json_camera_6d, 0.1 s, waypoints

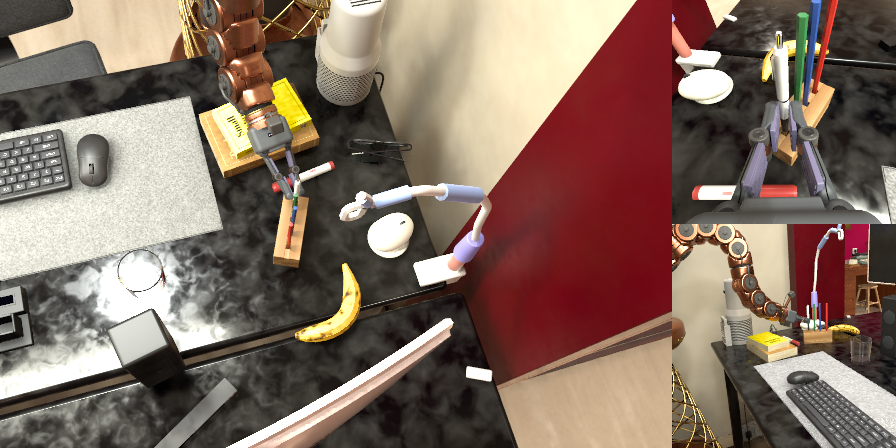R -81 -64 1305, 38 92 12, -88 40 -25, 9. Camera 1309, 9 -35 -93
{"arm": {"position": [-0.081, -0.064, 1.305], "rotation": [0.271, 0.008, -0.962, -0.883, 0.400, -0.246], "gripper": 0.009}}

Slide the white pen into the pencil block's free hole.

{"arm": {"position": [-0.084, -0.059, 1.322], "rotation": [0.272, 0.010, -0.962, -0.883, 0.399, -0.246], "gripper": 0.001}}
